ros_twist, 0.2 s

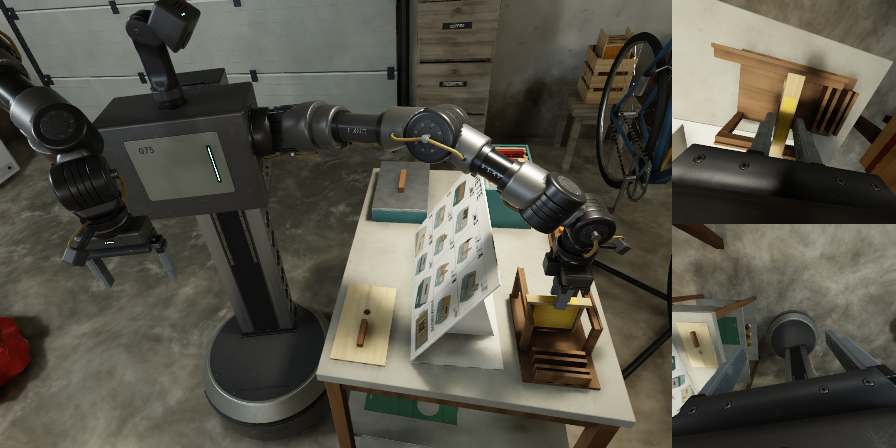R 457 -10 311, 0 0 -100, 0 -100 0, 110. L 449 791 117, -1 0 -100, 98 -22 -1, 27. Base. Camera 1011 381 846, -77 -3 -64, 4 99 -10

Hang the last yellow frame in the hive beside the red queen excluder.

right_twist: {linear: {x: 0.000, y: 0.000, z: 0.000}, angular: {x: 0.00, y: 0.00, z: 0.00}}
right_gripper: {position: 0.110}
left_twist: {linear: {x: 0.000, y: 0.001, z: -0.002}, angular: {x: 0.00, y: 0.00, z: 0.00}}
left_gripper: {position: 0.000}
cmd_vel: {linear: {x: 0.000, y: 0.000}, angular: {z: 0.00}}
